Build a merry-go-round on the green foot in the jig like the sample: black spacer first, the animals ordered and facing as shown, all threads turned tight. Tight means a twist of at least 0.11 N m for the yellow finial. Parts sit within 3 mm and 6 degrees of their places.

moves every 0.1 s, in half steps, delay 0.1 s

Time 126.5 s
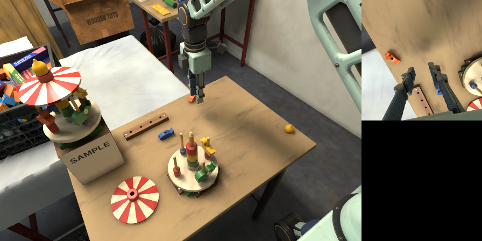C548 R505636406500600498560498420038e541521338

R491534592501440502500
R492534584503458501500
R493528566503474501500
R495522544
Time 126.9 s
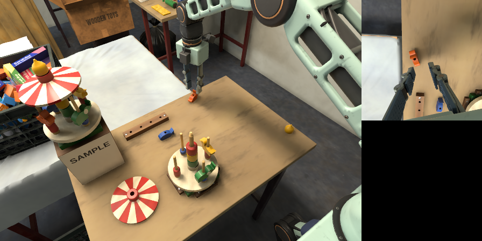C548 R504642421501600498580498439038e542539350

R498510522503498501500
R498502505
hold
hold
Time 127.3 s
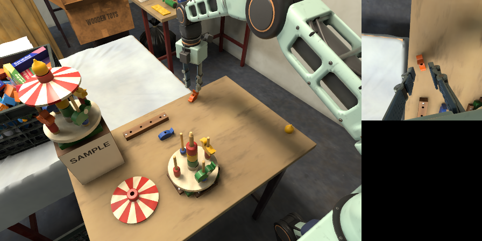C548 R504644424500600499580499440038e542542352

R498512501
R498526501
R500540500
R500546500
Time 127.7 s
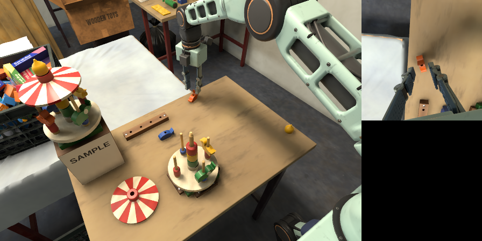C548 R503648424500600499580499440038e541545353

R500540500
R500530500
R500518500
R500510500500500500473
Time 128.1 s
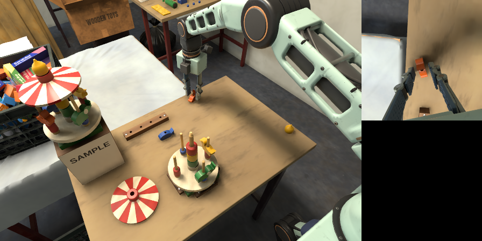C548 R503655424500600499580499440038e541549354

R500506500
R500504500
hold
hold
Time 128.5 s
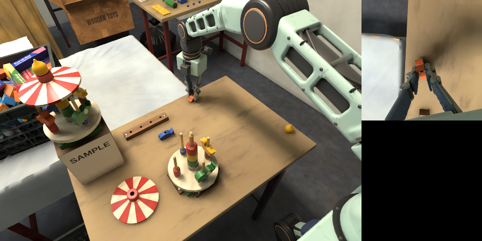C548 R503656424500600499580499440018e540549354

R499486498
R496468493
R485450474500506500500
R474440453500516500500
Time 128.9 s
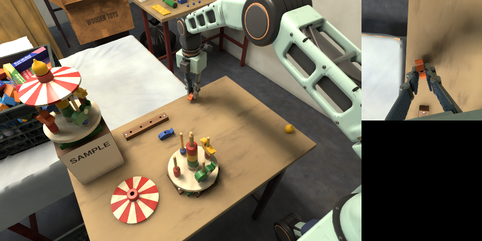C548 R502650422500600499579499439018e540543352

R468438429500532500500
R465440412499546498500e474418432
R466446405499558498500e471424427
R466452405497568499500e475434427
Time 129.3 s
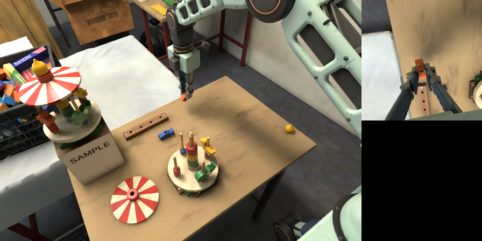C548 R495637404500600500556500417018e536526338

R467456404498576501500
R470462409497574499500
R471464411497576499500
R472466413497576499500
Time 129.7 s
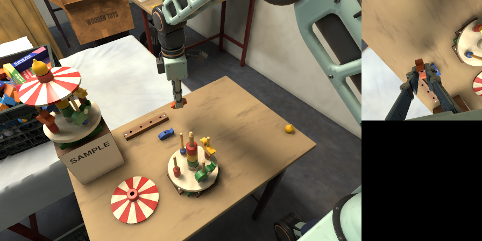C548 R488629384500600499503499400018e532514322

R476468411499576498500
R478470407499576498500
R479470400500576500500
R483470395498574501500
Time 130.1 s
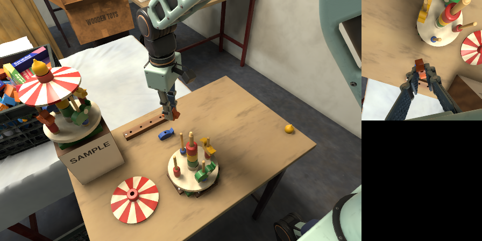C548 R483621361500600500443500418018e532505306

R491470388497568499500e515464419
R501474390497556499500
R511480396499540498500
R523490414499526498500
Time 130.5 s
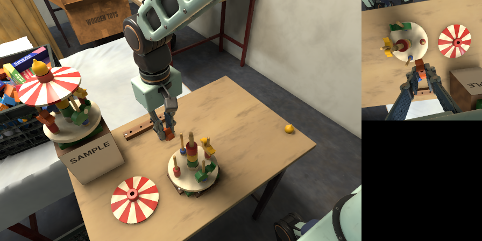C548 R484616340500600500419500442018e538497290

R524500441497514499500
R522506461
R511506483
hold
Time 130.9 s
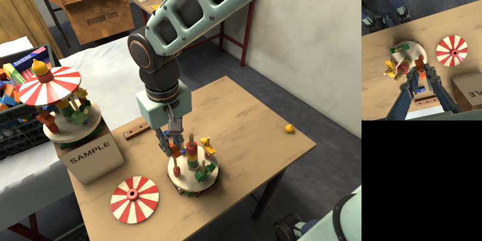C548 R488616331500600499415500447018e543494286

hold
hold
R500508500
R501518502
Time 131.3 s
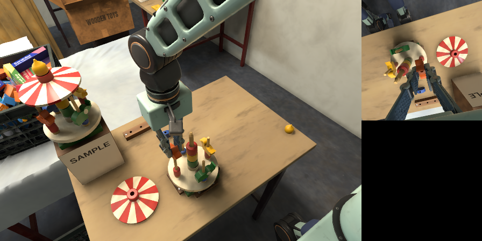C548 R488617331500600499415500447018e542494286

R501526502
R500530500
R499540498
R499550498
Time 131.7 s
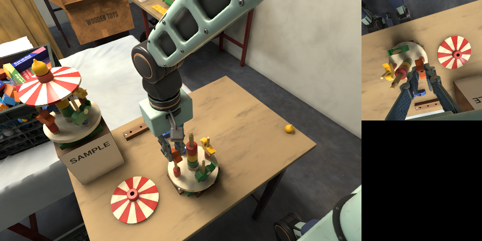C548 R488624331501600499415500447018e538497288

R500550500
R501546502
R500534500
R500522500
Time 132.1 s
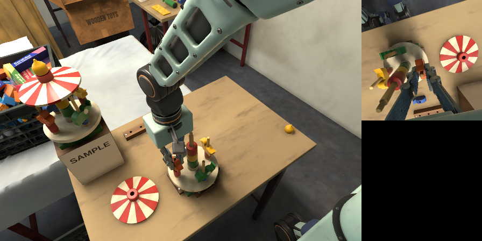C548 R488634331501600499415500447018e533500290

R500510500
R500506500503500501512
hold
R499500498500500500500
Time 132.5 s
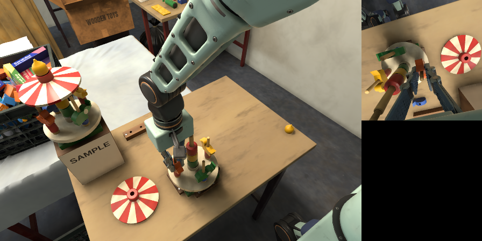C548 R488636331500600500415500447027e532501290

hold
hold
hold
R500484500
R500462500
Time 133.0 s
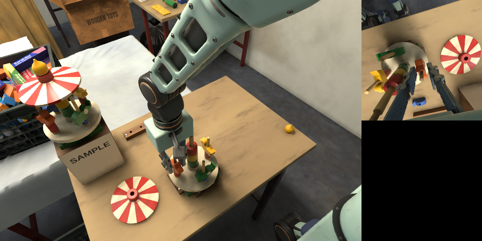C548 R488635331500600500415500447030e532500290

R500436500
R501422502
R498422508500494500500
R495434519499486498500
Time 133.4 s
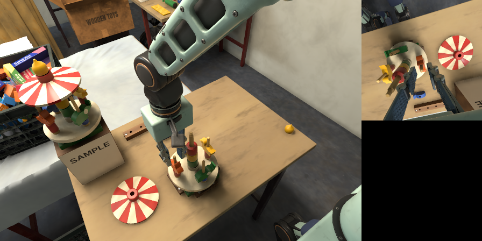C548 R488619332500600500416500446030e541495287

R487458539499476498500e498502508
R483484555500464500508
R481510565500448500500
R481526572500434500500
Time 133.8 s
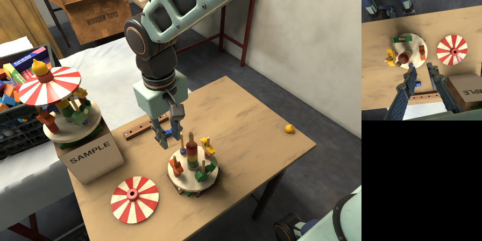C548 R485614340500600499429500429034e539497292

R482536571500426500500
R484540566500422500500
R485544561501424502500
R487548560501424502500
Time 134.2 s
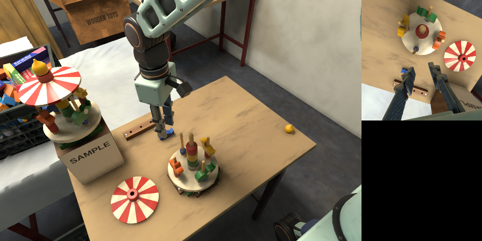C548 R481622355501600498477499403038e532505305

R487552560501424502500
R485558561501426502500
R484564562503436501500
R486566558503450501500
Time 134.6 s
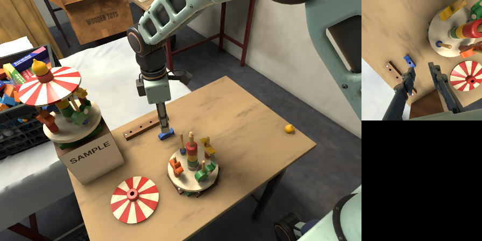C548 R478634368501600498532498405038e528515319

R490554540501470502500
R495538521501488502500e487528518
R498520508e490512503
hold
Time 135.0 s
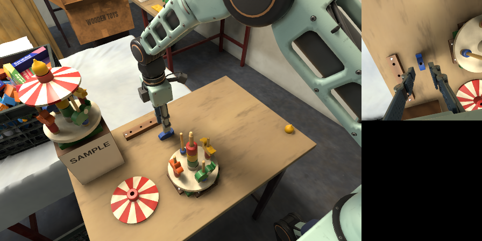C548 R476644376501600498550498413038e525523325

R501500502
hold
hold
R500510500
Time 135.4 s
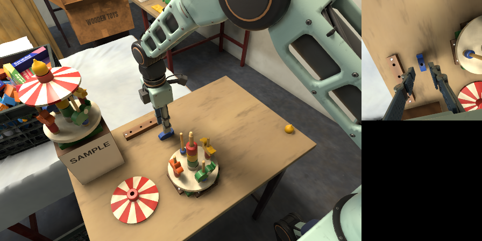C548 R476645376501600499549499413038e525522325

R500522500
R500536500
R500542500
R500536500
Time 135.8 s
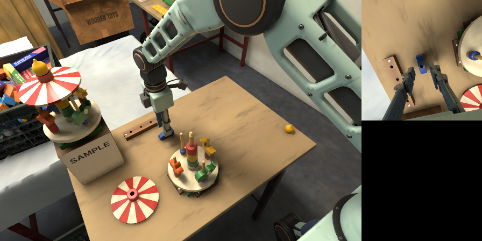C548 R476651376501600499549499413038e523526326

R500526500
R500516500
R500510500500500500473
R502506499
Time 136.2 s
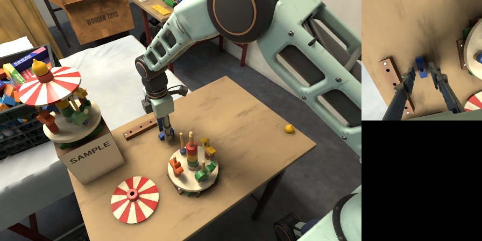C548 R476656376501600499549499413037e522528327

hold
R500502500
hold
hold
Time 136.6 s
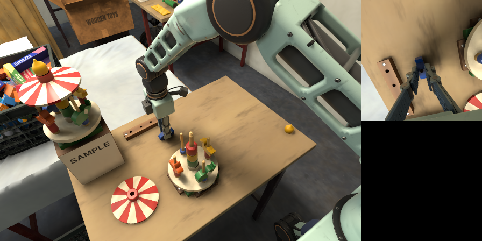C548 R476656376501600499549499413018e522529328

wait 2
R500486500
R500470500
R503448496
R507434492500498500500
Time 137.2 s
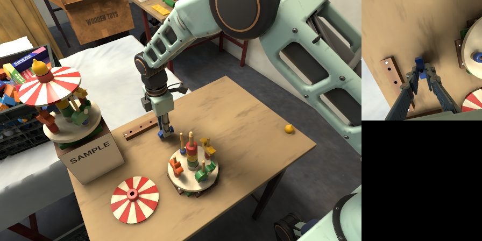C548 R477648375500600499549499413018e524525326

R513422479
R519416469500498500500
R525418459
R530424451499496498500
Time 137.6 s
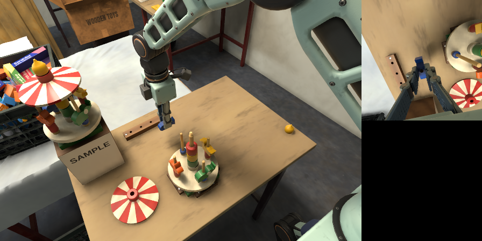C548 R481630368500600500551500414018e532511318

R534434442e539444446
R538440436497496499500e542446445
R539452438
R535466447
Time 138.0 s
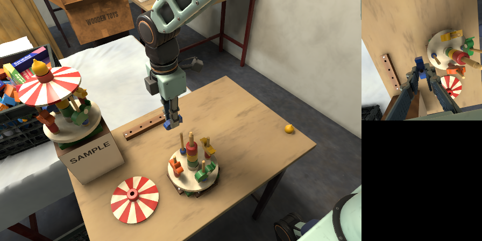C548 R488619357500600500553500415018e541499307

R525482459
R518492470
R508498486
hold
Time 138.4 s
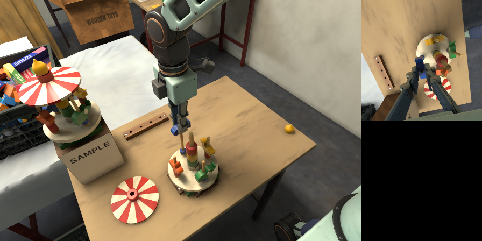C548 R493616350500600499553499415018e546496302

hold
hold
hold
R500510500
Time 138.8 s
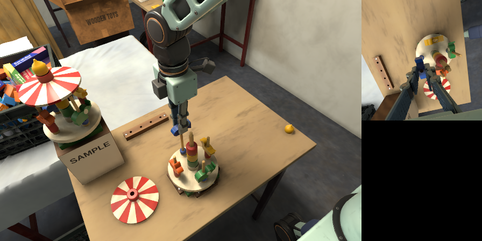C548 R493617350500600499553499415018e546496302

R500522500502500499500
R500530500
R500534500
R500548500
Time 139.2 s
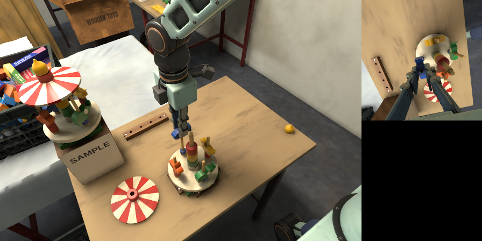C548 R493622350501600500553499415018e543498304

R500562500
R500566500
R500560500
R500544500
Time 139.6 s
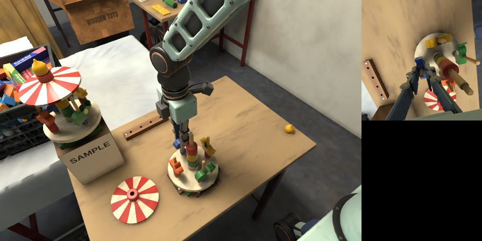C548 R493636350501600499553499415018e537503309

R500528500
R500514500
R500506500500500500512
R500502500
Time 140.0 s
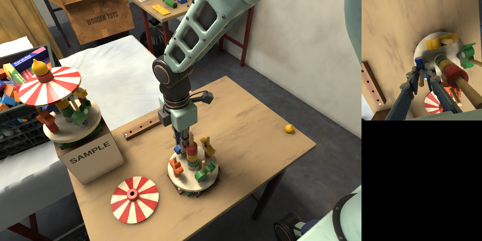C548 R493640350501600499553499415018e536504310

hold
hold
hold
hold
R500484500
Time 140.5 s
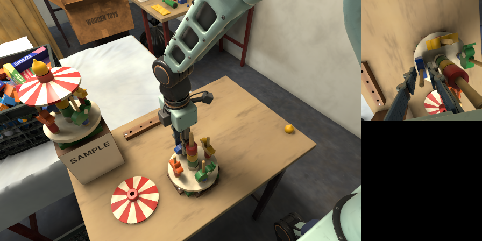C548 R493640350501600499553499415030e536505310

R500466500
R500444500
R500428500
R499422498
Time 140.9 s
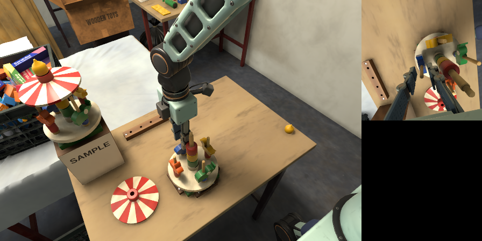C548 R493629350501600500553499415030e541500307

R496428500
R481444499
R466464496499500498524
R447488483500498500500
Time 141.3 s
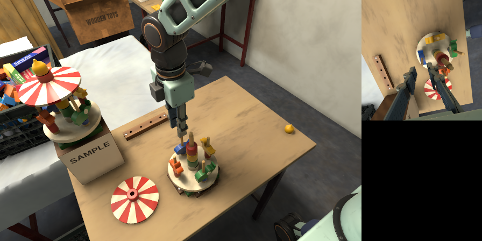C548 R489617350501600500553499415033e544497303

R437508469500496500500e464516493
R432528451500494500500e456522490
R435542440500490500500e454524491
R439550435498488501500e456524490
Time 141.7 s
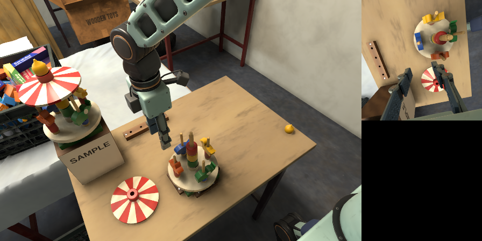C548 R475622340502600500557499418054e535501301

R442554432499486503500
R444556435501486502500
R447558438500488500500
R450556443498490501500
